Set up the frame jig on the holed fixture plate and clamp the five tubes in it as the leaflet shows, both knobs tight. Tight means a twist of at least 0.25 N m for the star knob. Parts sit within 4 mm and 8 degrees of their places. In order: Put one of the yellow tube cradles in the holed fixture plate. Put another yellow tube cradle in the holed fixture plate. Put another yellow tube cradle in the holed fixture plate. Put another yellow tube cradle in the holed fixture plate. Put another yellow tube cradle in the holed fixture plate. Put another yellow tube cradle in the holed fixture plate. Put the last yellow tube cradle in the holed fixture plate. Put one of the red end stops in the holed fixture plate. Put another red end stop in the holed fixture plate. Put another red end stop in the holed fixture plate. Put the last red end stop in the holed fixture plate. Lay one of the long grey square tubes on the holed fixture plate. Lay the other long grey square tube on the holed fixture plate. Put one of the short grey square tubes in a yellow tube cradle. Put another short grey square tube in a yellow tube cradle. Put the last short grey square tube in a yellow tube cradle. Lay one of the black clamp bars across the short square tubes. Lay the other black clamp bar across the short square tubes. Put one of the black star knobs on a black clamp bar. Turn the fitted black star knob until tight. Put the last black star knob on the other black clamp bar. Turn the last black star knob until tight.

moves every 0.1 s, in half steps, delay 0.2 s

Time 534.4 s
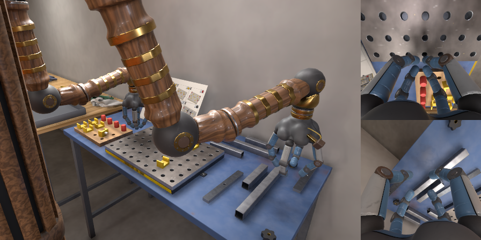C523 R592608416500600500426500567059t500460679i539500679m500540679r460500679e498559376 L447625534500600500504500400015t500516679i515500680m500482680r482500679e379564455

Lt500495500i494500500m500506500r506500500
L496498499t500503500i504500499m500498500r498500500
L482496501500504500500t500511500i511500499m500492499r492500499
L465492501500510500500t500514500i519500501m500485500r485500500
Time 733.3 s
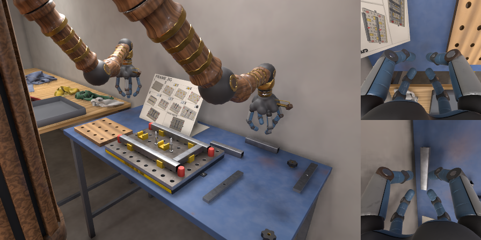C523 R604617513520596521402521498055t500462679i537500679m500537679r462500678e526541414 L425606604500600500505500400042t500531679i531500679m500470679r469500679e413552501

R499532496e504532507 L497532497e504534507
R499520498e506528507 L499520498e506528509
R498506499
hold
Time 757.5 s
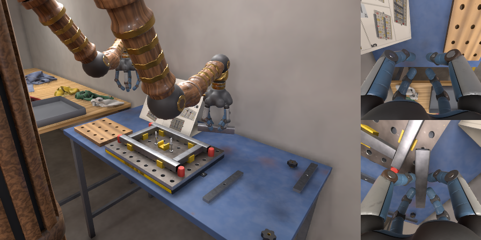C523 R541610503501600500581499559039t500471679i531502678m502529678r471498677e491551412 L424595604500600500505500400042t500531679i531500679m500470679r469500679e413542501

R416494489498462501500
R416498489498462501500
R415498489501462502500
R416498489501462502500i487490494m493489495r510508495
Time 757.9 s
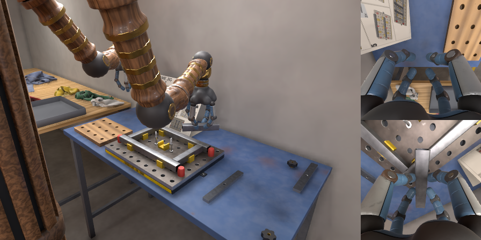C523 R523608501501600500560499580039t500471679i531502678m502529678r471498677e484555405 L424595604500600500505500400042t500531679i531500679m500470679r469500679e413542501

R416502487498462501500
R416504489498462501500
R416508489501462502500m492489495
R418514488501462502500
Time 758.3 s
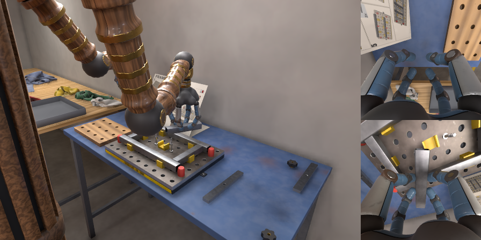C523 R504609498501600500533500594039t500471679i531502678m502529678r471498677e477558400 L424595604500600500505500400042t500531679i531500679m500470679r469500679e413542501

R427522488500466500500
R440530491500470500500
R461532492499476502500t501509495m491489495r510509495
R483526496501482502500
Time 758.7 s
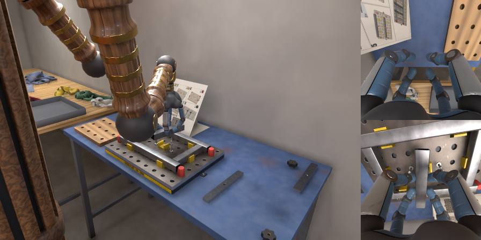C523 R487613497501600500506500600039t500471679i531502678m502529678r471498677e472560394 L424595604500600500505500400042t500531679i531500679m500470679r469500679e413542501

R495514497
hold
hold
R501496496500500500500
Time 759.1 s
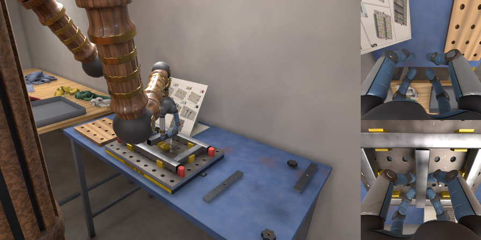C523 R483619496500600500495500600039t500471678i531502678m502530678r471499677e471561393 L425595604500600500505500400042t500531679i531500679m500470679r469500679e414542501

hold
R499498498495498505500
R502500499492496508500
R502504501494496508500
R502506499495498505500
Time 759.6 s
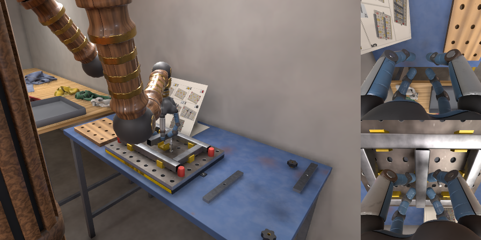C523 R483619496499600498494502600039t500471678i531502678m502530678r471499677e471560394 L424595604500600500505500400042t500531679i531500679m500470679r469500679e413542501

R504504501
R505500503
R502500499505500497500
R499504496509500494500
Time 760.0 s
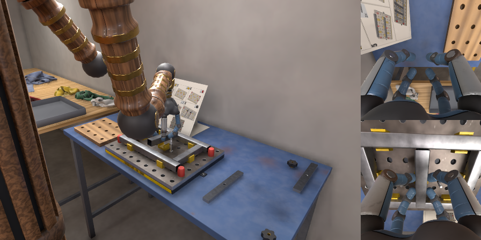C523 R483620497495600494492505600039t500471678i531502678m502530678r471499677e473559397 L425595604500600500505500400042t500531679i531500679m500470679r469500679e413542501

R498506494508500492500
R496510493506500492500
R497514495
R499518496
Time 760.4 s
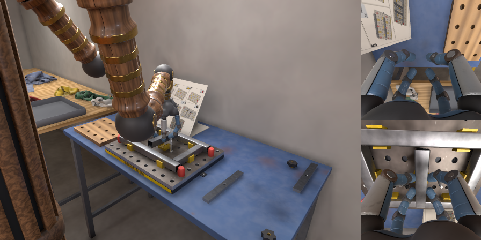C523 R483622497499600499493501600039t500471678i531502678m502530678r471499677e472560394 L424595604500600500505500400042t500531679i531500679m500470679r469500679e413542501

R501518496t501509496m490489495
R499514496
R499506496
hold
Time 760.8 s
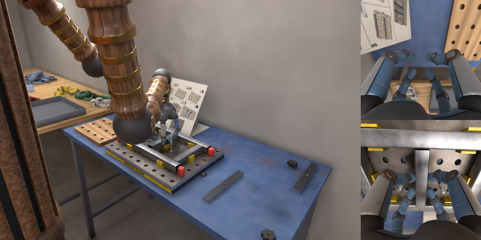C523 R483626497500600500493500600039t500471678i531502678m502530678r471499677e471561393 L424595604500600500505500400042t500531679i531500679m500470679r469500679e413542501

Rt501509496
Rt501509496
R501502496t501507497i490493495m496492496r508504496
Rt500502499i497497499m498497499r503502499
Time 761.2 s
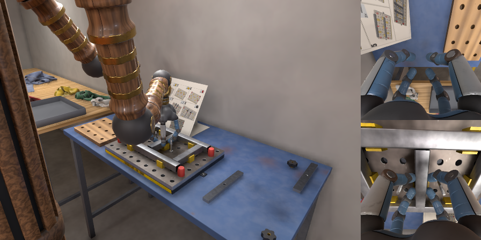C523 R483627497501600500493500600039t500471678i531502678m502529678r470498678e471561392 L424595604500600500505500400042t500531679i531500679m500470679r469500679e413542501

R499500496t500499500i501500500m500501500r499500500
Rt500499500i501500500r498501500
R499500496500500500500t500498500i502499500m500502501r498501500
Ri502499500m500503501r498502500
